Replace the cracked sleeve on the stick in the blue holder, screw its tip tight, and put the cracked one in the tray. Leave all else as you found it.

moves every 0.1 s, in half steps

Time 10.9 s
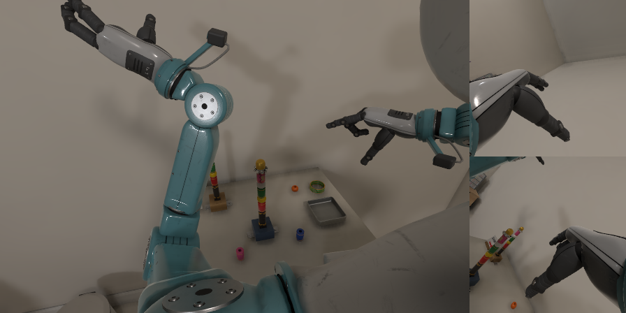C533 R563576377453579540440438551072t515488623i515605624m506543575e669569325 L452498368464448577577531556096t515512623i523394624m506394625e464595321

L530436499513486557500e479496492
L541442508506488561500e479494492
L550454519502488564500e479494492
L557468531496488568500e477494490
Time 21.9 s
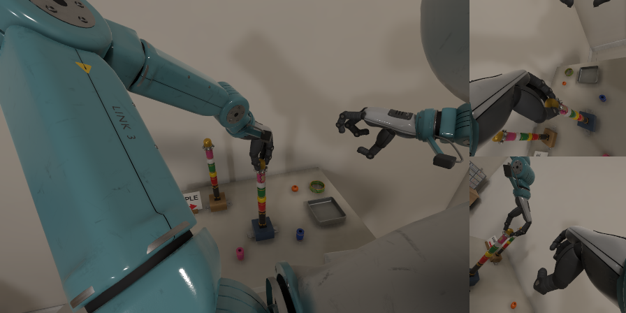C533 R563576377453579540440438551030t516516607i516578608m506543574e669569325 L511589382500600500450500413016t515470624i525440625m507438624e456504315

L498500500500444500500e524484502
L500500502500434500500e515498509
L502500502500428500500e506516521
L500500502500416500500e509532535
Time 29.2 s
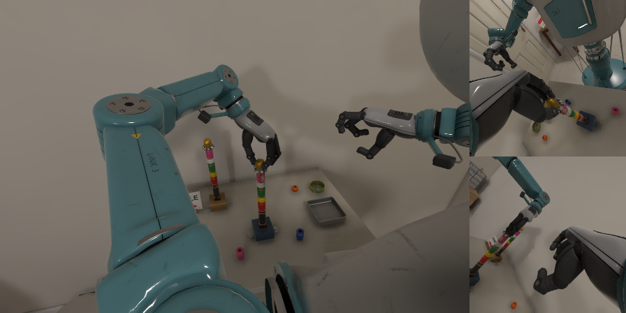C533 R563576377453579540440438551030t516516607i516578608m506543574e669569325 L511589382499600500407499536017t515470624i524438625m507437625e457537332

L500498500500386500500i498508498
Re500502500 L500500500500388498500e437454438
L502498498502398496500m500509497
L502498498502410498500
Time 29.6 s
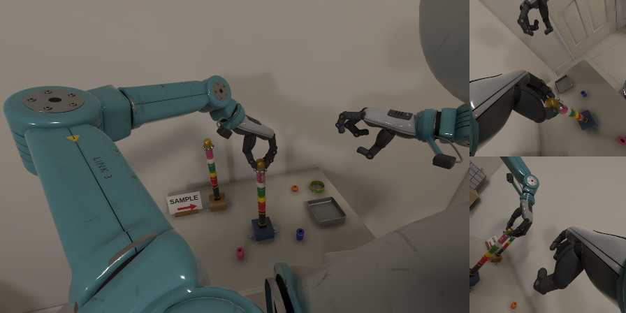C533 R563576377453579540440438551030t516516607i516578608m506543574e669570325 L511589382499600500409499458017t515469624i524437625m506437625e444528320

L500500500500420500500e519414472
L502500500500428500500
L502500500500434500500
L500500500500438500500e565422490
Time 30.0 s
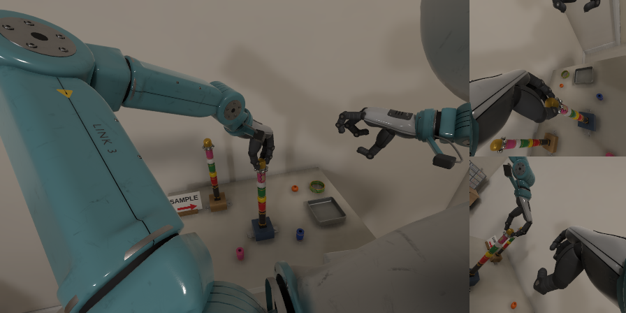C533 R563576377453579540440438551030t516516607i516578608m506543574e669570325 L511589382500600500439500421017t515469624i524438625m506437625e452509316

L498500500500436500500e549454496
L498500500500428500500e525490508
L500500500500422500500e512514521
L500500502500412500500e515530538
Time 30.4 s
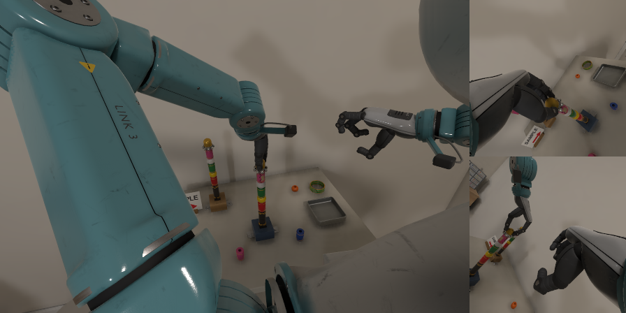C533 R563576377453579540440439551030t516516607i516578608m506543574e669570325 L511589382500600500490500400017t515469624i524437625m506437625e458505317

L502498502500398500500e525544553
L502498500500388500500e551538557
L500500500500386500500
L502498498500386502500
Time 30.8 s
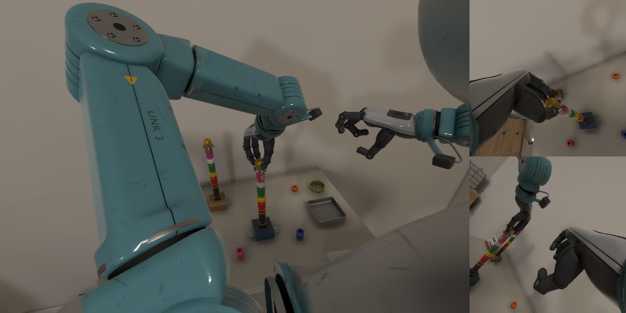C533 R563576378453579540440439551030t516516607i516578608m506543574e669570325 L510589382501600500563500422017t515469624i524437625m506437625e468512328

L502498498500386502500e582526542
L502498498498388500500
L502500500498388500500
L502500500498386500500e564540526
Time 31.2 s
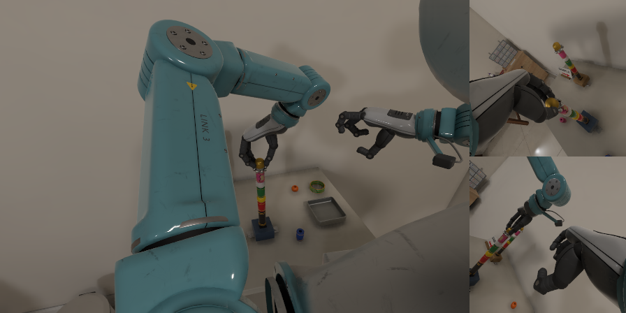C533 R563576377453579540440439551030t516516607i516578608m506543574e669570325 L511588382500600500600500494017t515469624i524437625m506437625e484519335

L502500498500388500500
L502500500500402500500
L500500500500424500500
Re498500500 L500500500500440500500e530514505
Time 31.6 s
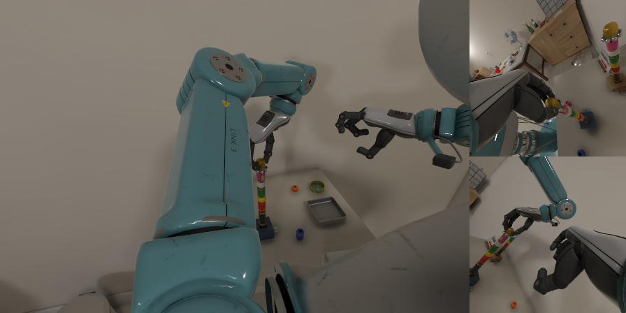C533 R563576377453579540440439551030t516516607i516578608m506543574e669570325 L511589382500600500579500561017t515469624i524437625m506437625e492528340

Re500498500 L500500498498446502500e549490496
L502498500500460500500e545486494
L502498502502480500500
L498498502
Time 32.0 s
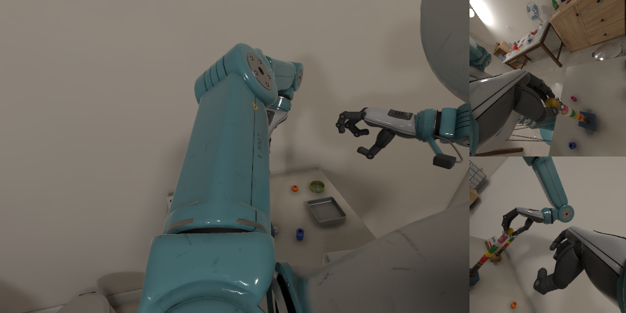C533 R563576377453579540440438551030t516516607i516578608m506543574e669570325 L511589382500600500559500581017t515469624i524437625m506437625e500526339

hold
L500498500t503484495
Lt501492498i499504499m500504499
L500500500500502498500t499500500i500499500m500499500
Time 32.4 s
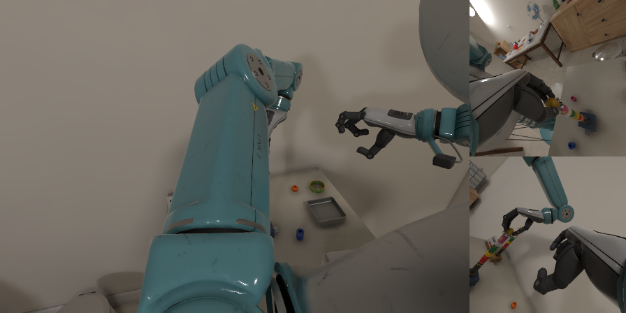C533 R563576377453579540440438551030t516516607i516578608m506543574e669569325 L511589382499600500558500581017t515469624i524437625m506437625e500526339

L498502500500530498500t500501500e490486497
L498502500500574500500t500501500i500498500m500498500e467474491
L500500500500604500500t500502500i500498500m500498500
L502498500500612498500t500503500i500497500m500497500
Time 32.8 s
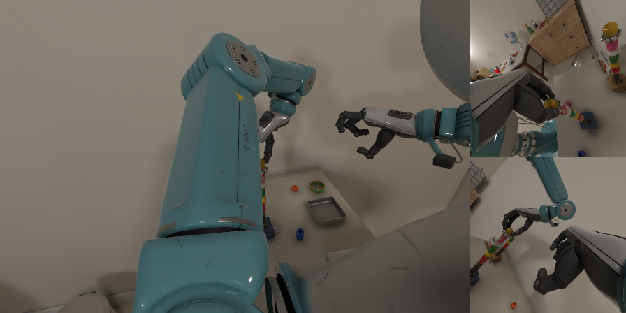C533 R563576377453579540440438551030t516516607i516578608m506543574e669569325 L511589382500600500583500556022t515472624i524435625m506435626e494521337

L500498500500612498500t500504500i500497500m500497500e442458479
L500500500500612500500t500502500i500497500m500497500e419480482
L500502500500612500500t500501500e403502485
L500500500502612498500
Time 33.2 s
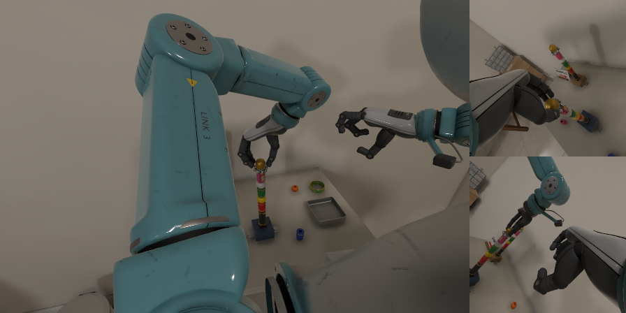C533 R563576377453579540440438551030t516516607i516578608m506543574e669569325 L511589382500600499594500466029t515475624i524432625m506431626e479516334

L500500500502612498500t500501500
L500498500500612498500
L498500500500612500500e404510457
L498502500500612500500
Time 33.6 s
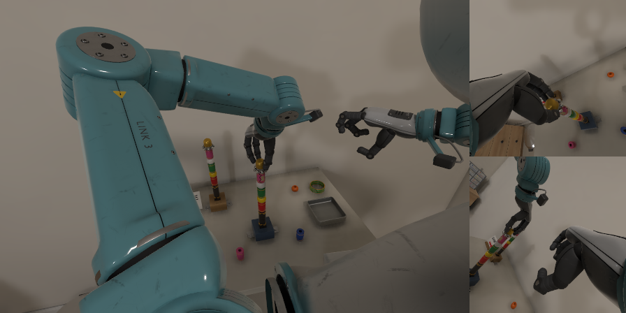C533 R563576377453579540440438551030t516516607i516578608m506543574e669569325 L511588382500600500538500408030t515476624i524431625m506431626e459517326

L498502500498608498500e416524454
L498502500498600498500
L498502502500594498500
L498502502500586498500
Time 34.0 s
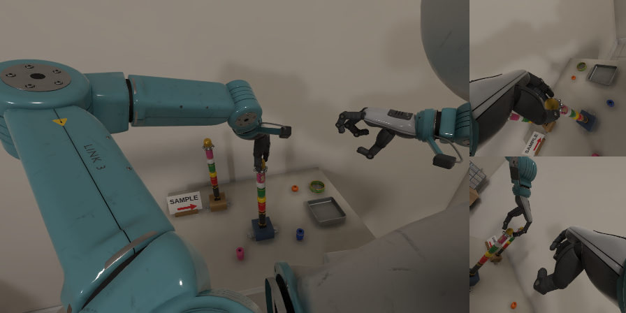C533 R563576377453579540440438551030t516516607i516578608m506543574e669569325 L511588382499600500473499404030t515476624i524431625m506431626e444523318

L498500502500580498500
L500500502500578498500e485556509
L500502502500582500500e490576517
L498502502498588500500
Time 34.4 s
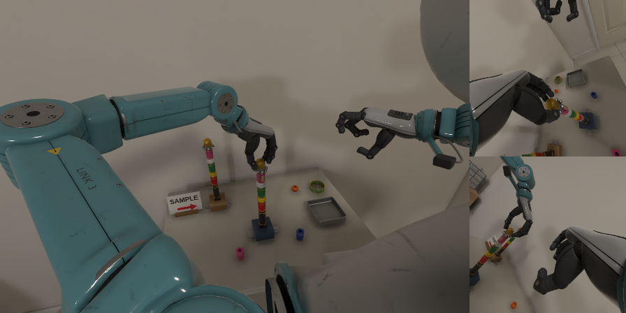C533 R563576377453579540440438551030t516516607i516578608m506543574e669570325 L511589382500600500419500442030t515476624i524431625m506431626e440535319

L498500500498596500500
L502500500500606500500e551534551
L502502500502612498500
L502500500500614498500e592516565
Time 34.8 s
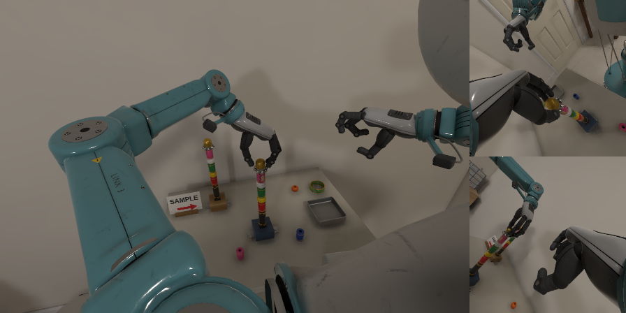C533 R563576377453579540440439551030t516516607i516578608m506543574e669570326 L511589382500600500401500512030t515476624i524431625m506431626e449544329

L500500500500616500500
L502500500502614502500
L502502500502598502500e609494540
L500500500500574504500
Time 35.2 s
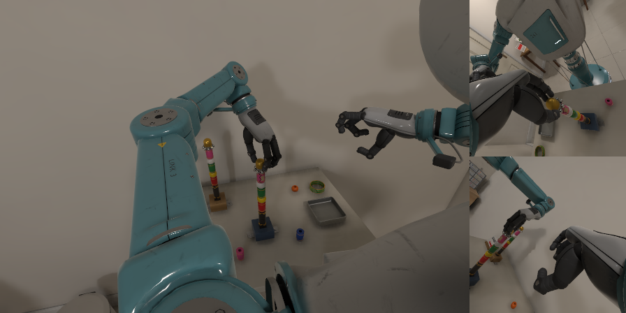C533 R563576378453579540440439551030t516516607i516578608m506543574e669570325 L511589382502600500439501579030t515476624i524431625m506431626e472545340

L498500500502560504500e571480517
L500502500502556504500e568466508
L500498502502540502500e550464501
L500498502502518502500
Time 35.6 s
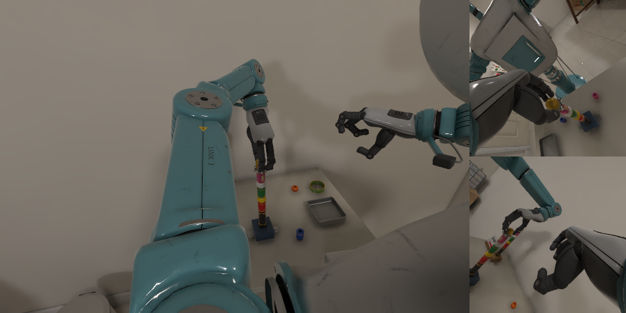C533 R563576377453579540440438551030t516516607i516578608m506543574e669569325 L511589382501600500472500596030t515476624i524431625m506431626e485539342

hold
hold
Li500501500m500501500
Lt500495500i500505500m500505500
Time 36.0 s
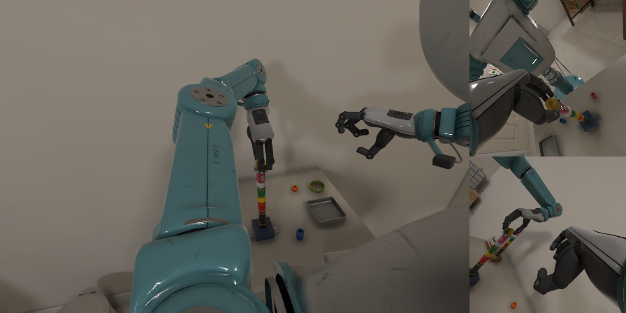C533 R563576377453579540440438551030t516516607i516578608m506543574e669569325 L511589382500600500476500597030t515476624i524431625m506431626e486539342

hold
Li500505500m500506500
L500500500500498500500t500496500i500505500m500506500
Lt500501500i500501500m500506500
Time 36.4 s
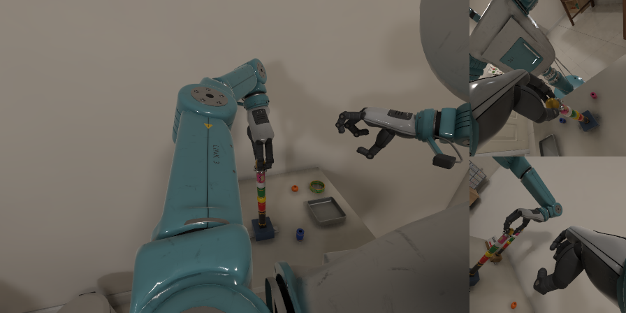C533 R563576377453579540440438551030t516516607i516578608m506543574e669569325 L511589382500600500475500597020t515472624i524436626m506437626e486539342

Lt500497499i499502499m500502499
L500500500500498500500t501489497i499505498m500504497
L500500500500490500500t501484496i499507498m500505497
L500500500500454500500
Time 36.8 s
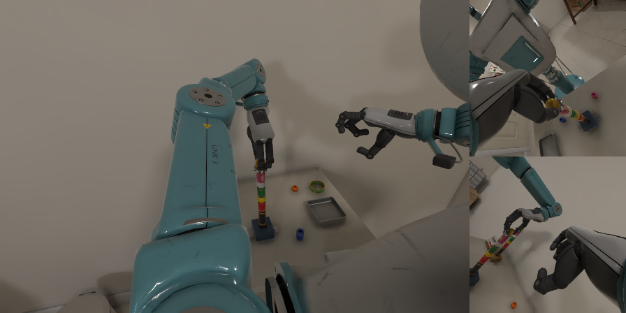C533 R563576377453579540440438551030t516516607i516578608m506543574e669569325 L511589382500600500472500596018t515471624i524437625m506439625e485539342

L498500500500412500500i499507498m500506498e409484482
L496500500500392500500t502486496i498508498m500507497
L498500498498386500500t503484495i498509497e374504456
L500498500500386500500t503482494i498510497m499509496
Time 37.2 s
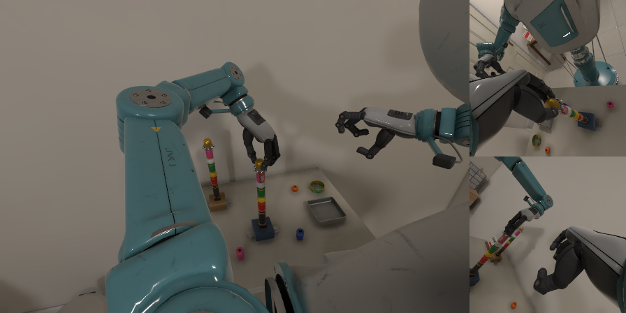C533 R563576377453579540440438551030t516516607i516578608m506543574e669569325 L511589382499600500416499555017t514470624i524438625m506439625e463537335

L498498502500384500500t504481494
L500498500500384498500e414464432
L500498498500388498500
L500500498502398498500
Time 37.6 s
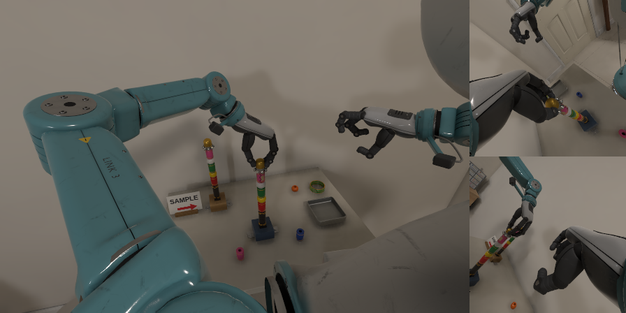C533 R563576377453579540440438551030t516516607i516578608m506543574e669569325 L511589382499600499403499475017t515470624i524438625m506439625e445531323

L500500500502408498500e494424459
L502500500500418500500
L502500500500428500500
L500498500500436500500
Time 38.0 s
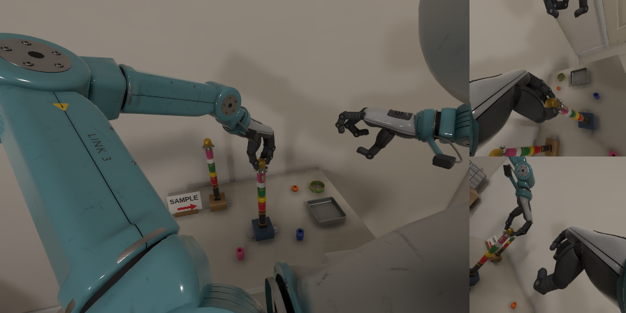C533 R563576377453579540440438551030t516516607i516578608m506543574e669569325 L511589382500600500435500424017t515470624i524438625m505439625e448514316

L498498500500438500500
L498500500500434500500e561444496
L500500500500430500500e528486507
L500498500500428500500e508514519
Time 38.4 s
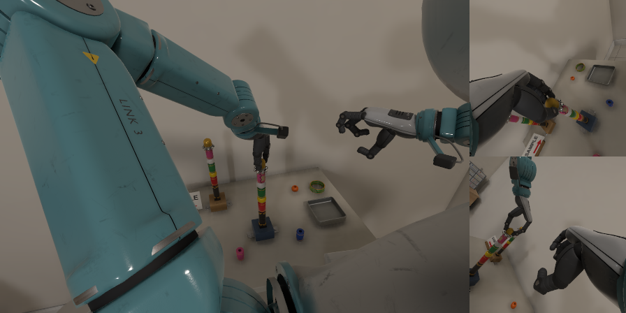C533 R563576377453579540440438551030t516516607i516578608m506543574e669569325 L511589382500600499470499405017t515470624i524438625m505439625e460502315

L500498502500418500500e511528533
L502498502500402500500e524540548
L502498500500390500500e547536555
L500498498500386502500
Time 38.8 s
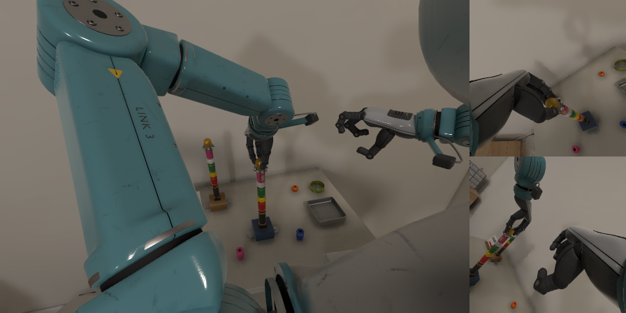C533 R563576377453579540440439551030t516516607i516578608m506543574e669570325 L511588382501600500543500410017t515470624i524438625m505439625e465509324

L502498498500386502500
L504498498500386500500e574540549
L502500500498386500500m500507497e554560547
L500502500498386500500
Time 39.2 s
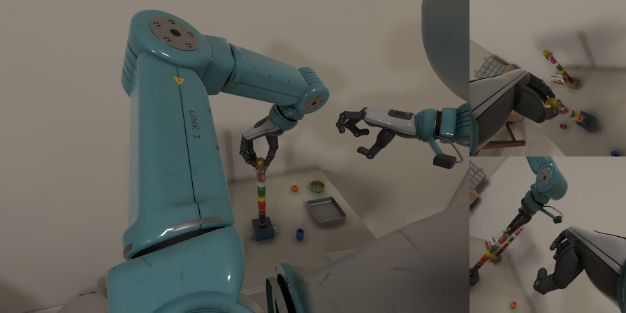C533 R563576377453579540440438551030t516516607i516578608m506543574e669569325 L511588382501600501596500472017t515470624i524438625m505439625e479516334

L500500498498388502500e564542528
L502500498498388502500
L502500500500400500500e544540518
L500500500500424500500
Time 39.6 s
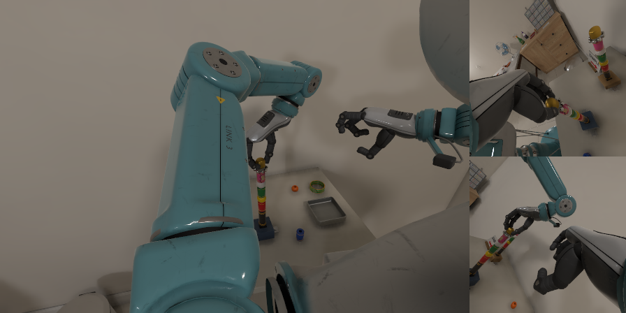C533 R563576377453579540440439551030t516516607i516578608m506543574e669569325 L511588382500600500591500542017t515470624i524438625m506439625e491526339

Re500498500 L500500498500440500500e526516506
Re500500500 L500500498500446500500e542496498
L502498502500456500500e547486492
L500496502502476500500
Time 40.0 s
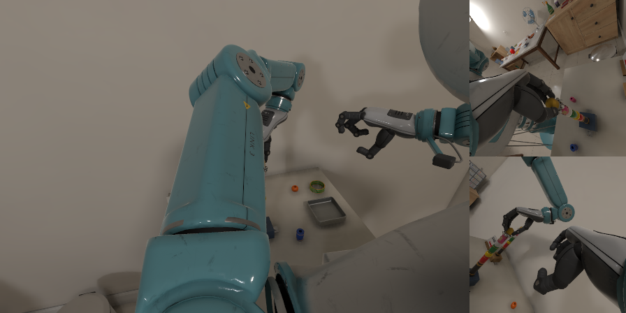C533 R563576377453579540440439551030t516516607i516578608m506543574e669569325 L511588382500600500561500579017t515470624i524438625m506439625e499526339

hold
hold
hold
L502500500t501490497i499506498m500504498
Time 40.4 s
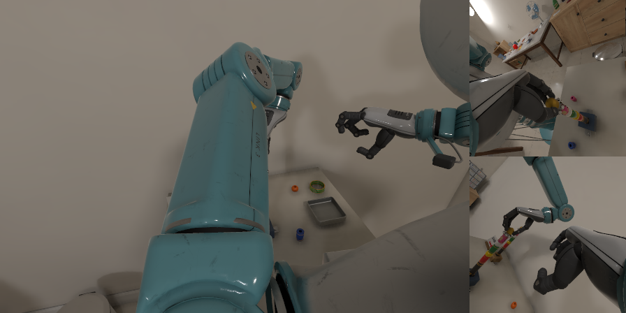C533 R563576377453579540440439551030t516516607i516578608m506543574e669569325 L511588382500600500559500581017t515470624i524437625m506439625e499526339

L500502500498510500500t500499500i500501500m500501500
L498502500498548500500t500501500i500499500m500499500e482486494
L498502500500588500500t500501500i500498500m500498500e461470490
L502500500502608498500t500501500i500498500m500497500
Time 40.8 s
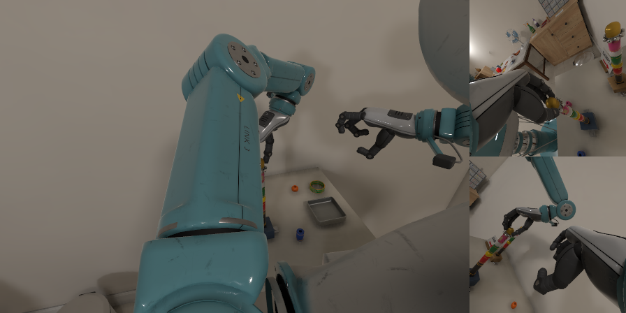C533 R563577377453579540440439551030t516516607i516578608m506543574e669570325 L510589382500600499582501558020t515472624i524436626m505438625e496523338

L502498500502612498500t500502500i500498500m500497500
L500500500500614500500t500504500i500495500m500494500e436466480
L500500500500614500500i500496500e415484482
L498500502500612498500t500502500m501496500
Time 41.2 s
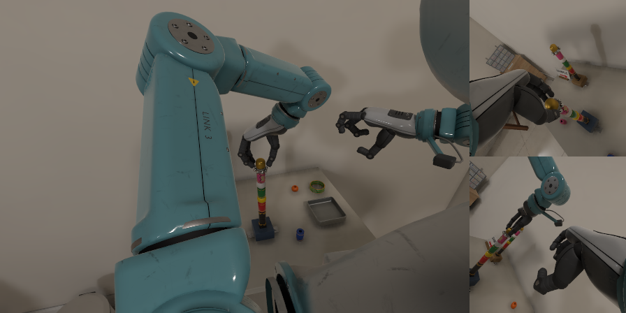C533 R563576378453579540440438551030t516516607i516578608m506543574e669569325 L511588382500600500595500468030t515476624i524431626m506432625e482516334

L498500500500612498500
L500500498500612500500i499500500
L500500500500612500500e407500459
L500500500500612498500
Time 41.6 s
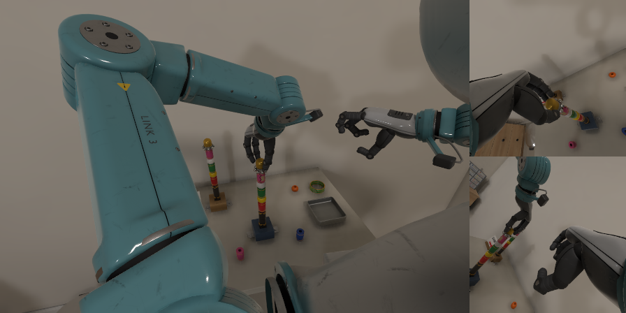C533 R563576377453579540440438551030t516516607i516578608m506543574e669569325 L511588382500600500540500408031t515476624i524431626m506431625e463514327

L498502500500610498500e408524455
L498502500500604498500
L498502500498598500500
L498502502498590500500e458528478
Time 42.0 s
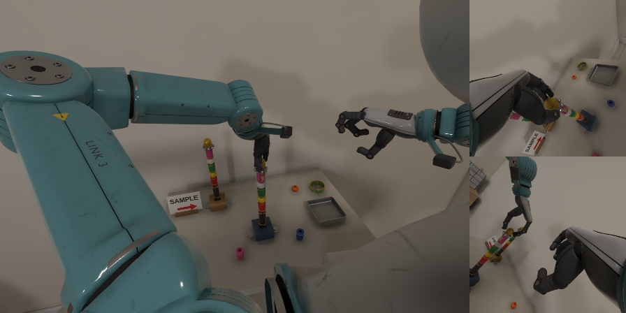C533 R563576377453579540440438551030t516516607i516578608m506543574e669569325 L511588381499600500466499406031t515476624i523431626m506431625e446520318

L498500504500580498500
L500500502500576498500e472554499
L500500502500578498500e475584514
L498502502498584498500e490586521
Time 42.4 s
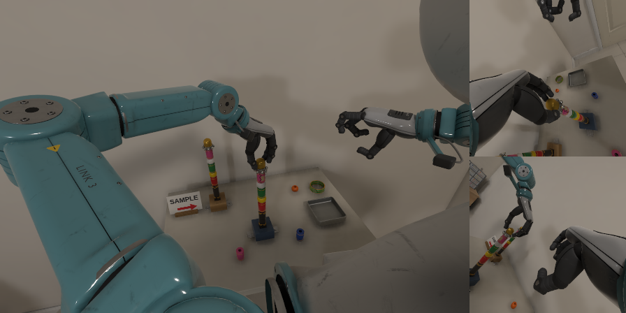C533 R563576377453579540440439551030t516516607i516578608m506543574e669569325 L511588382500600500421500439031t515476624i523431626m506431625e440531318

L496502500500588500500
L500500498500598500500
L502500500500608500500
L502502502500614500500
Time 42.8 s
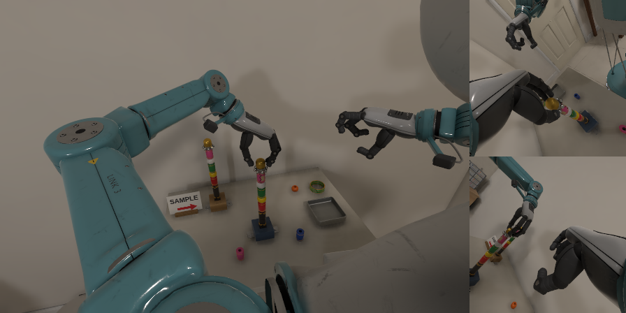C533 R563576377453579540440439551030t516516607i516578608m506543574e669569325 L511588382500600500400500508030t515476624i523431626m506431625e446543326

L502502500500616500500e599510563
L502500500500616500500
L502500500502610502500
L500502500502590502500
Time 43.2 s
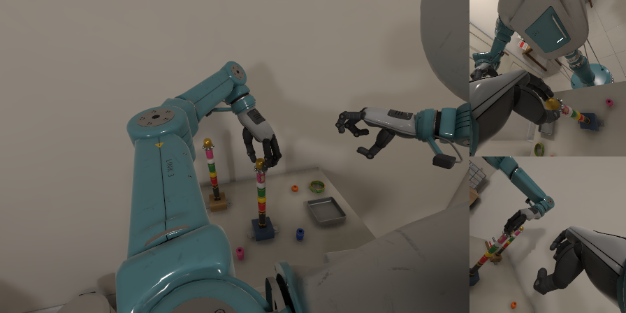C533 R563576377453579540440439551030t516516607i516578608m506543574e669569325 L511589382502600500437501578030t515476624i523431626m506431625e468545339

L500500500500568502500
L500500500502556504500e567474514
L500500500502554504500e564454504
L498498502502536504500
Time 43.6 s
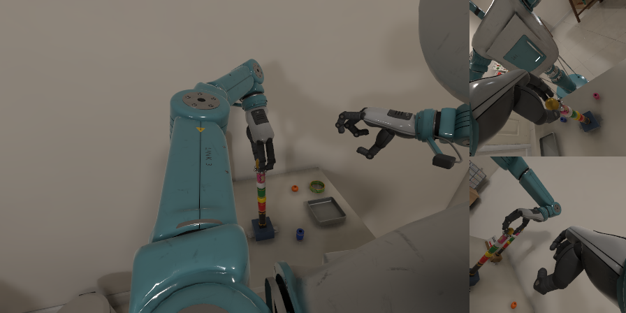C533 R563576377453579540440439551030t516516607i516578608m506543574e669569325 L511589382501600500473501596030t515476624i523431626m506431625e483540342

L498498502502514502500
hold
hold
Lt500498500i500503500m500501500
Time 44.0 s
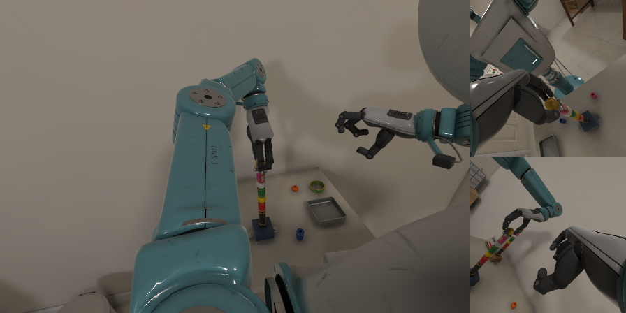C533 R563576377453579540440438551030t516516607i516578608m506543574e669569325 L511588382500600500476500597030t515476624i523431626m506431625e485539342

Lt500495500i500506500m500505500
L500500500500498500500i500506500
Lt500496500i500506500m500505500
Lt500496500i500506499m500505500
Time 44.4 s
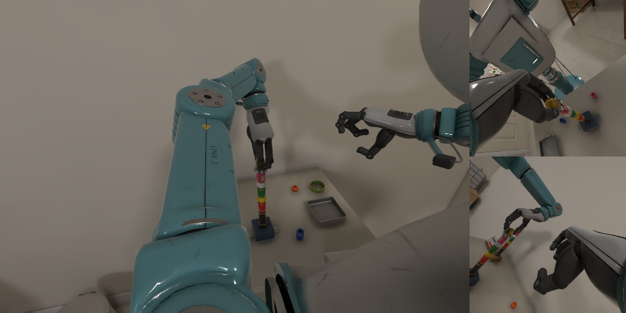C533 R563576377453579540440438551030t516516607i516578608m506543574e669569325 L511588382500600500475500597021t515472624i524437626m506436625e485539342

L500500500500498500500t500501500i500501499m500505500
Lm500502500
L500500500500492500500t501491498i499505499m500502499e494492497
L500500500500454500500t502483495i499509498m500504497e459484492
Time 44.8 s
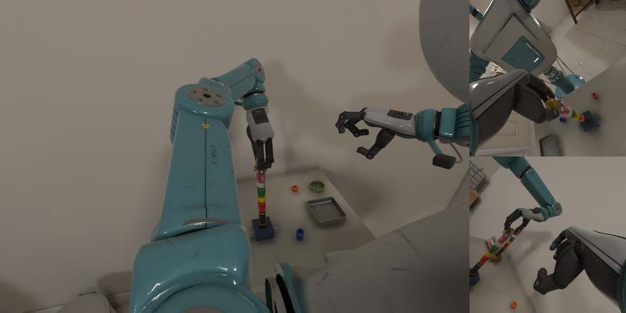C533 R563576377453579540440438551030t516516607i516578608m506543574e669569325 L511588382500600500472500596020t515473625i524438625m507438625e485539342

L500500500500412502500
L498500500500390500500t502485496m499506498e378496469
L498500500500386500500t503484496i498510497m499507498
L498498500500386498500t503482495i498511497m499508497
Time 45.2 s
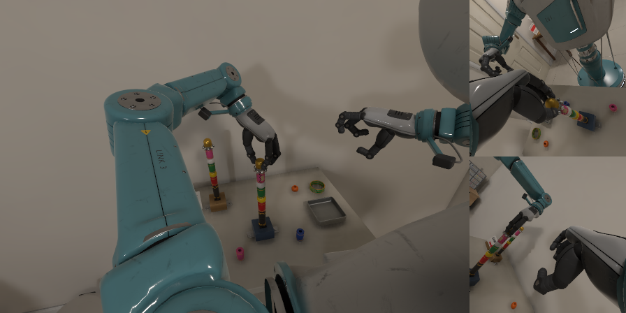C533 R563576377453579540440438551030t516516607i516578608m506543574e669569325 L511589382499600500411499546017t514471624i524439626m506439625e463536335

L500498500500386498500t503481494i498511496
L500498500500384498500
L500498500500386498500e438454436
L500498500500400498500
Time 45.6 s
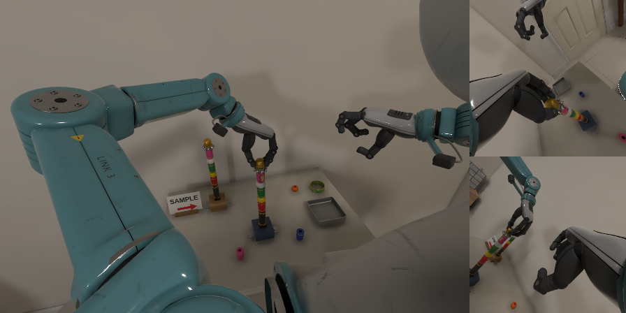C533 R563576377453579540440438551030t516516607i516578608m506543574e669569325 L511588382499600499406499466017t514471624i524439625m506439625e445530322

L500498500502412498500e496426461
L502500500502420500500
L502500500500432500500
L502498500500440500500e566408486
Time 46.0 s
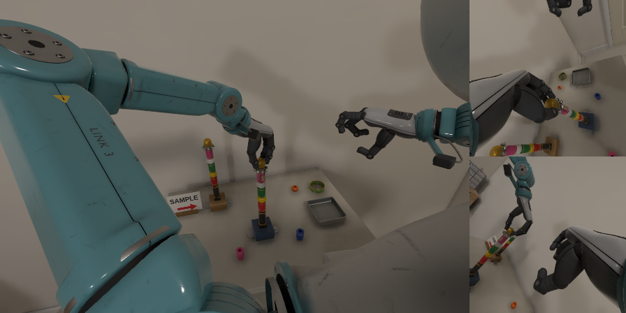C533 R563576377453579540440438551030t516516607i516578608m506543574e669569325 L511588382500600500437500422017t514471624i524439625m506439625e448513316

L498498500500442500500e571418489
L498500498500442500500t505481494i498511496e555446493
L500500498500436500500e530480503
L500498502500430500500e515504513
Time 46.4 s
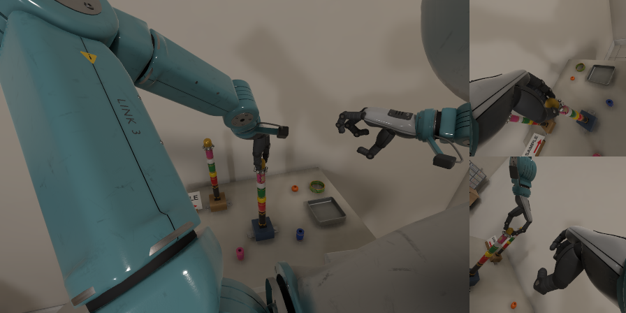C533 R563576377453579540440438551030t516516607i516578608m506543574e669569325 L511588381500600500476500403017t515471624i524439625m506439625e459502315

L500498504500424500500e510520525
L502498502500410500500e516532540
L500498500500394500500e533544555
L500498500500388500500
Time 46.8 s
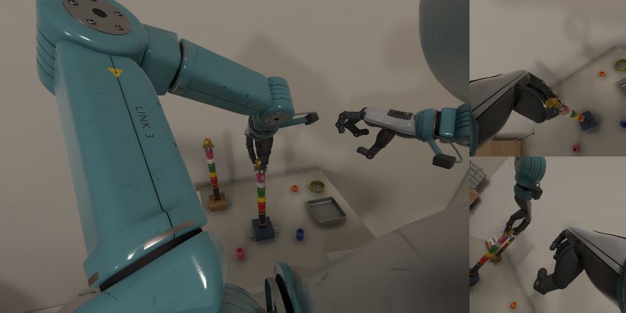C533 R563576377453579540440439551030t516516607i516578608m506543574e669569325 L510588382501600500544499410017t515471624i524438625m506439625e463508322

L502498500500386502500
L504498498500386502500e580532550
L504498498500386500500e558556550
L500500498498388500500
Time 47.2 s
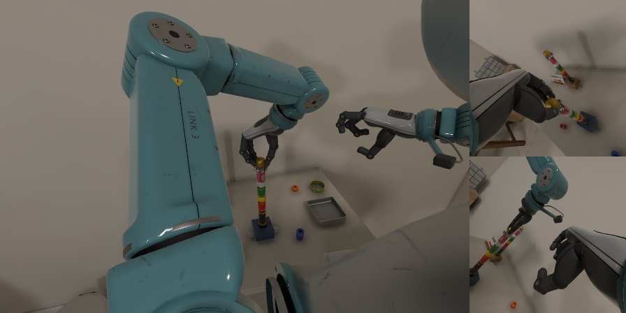C533 R563576377453579540440438551030t516516607i516578608m506543574e669569325 L511588382501600501592500462017t515471624i524438625m506439625e478515333

L500502498498388502500e567540530
L502500498498388502500
L502500500500392500500
L500500500500412500500e537536515
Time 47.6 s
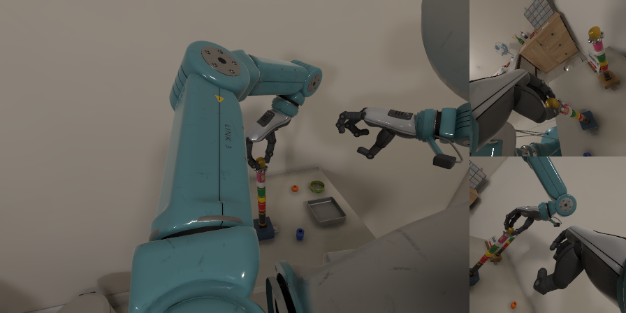C533 R563576377453579540440439551030t516516607i516578608m506543574e669569325 L511588382500600500587500549017t515471624i524438625m506439625e490525338

L500500500500432500500t503481494i497513496m500506498
Re500502500 L500500500500444502500e532508503
Re500502500 L500500500500448502500e549490495
L500498502500466500500e539486492
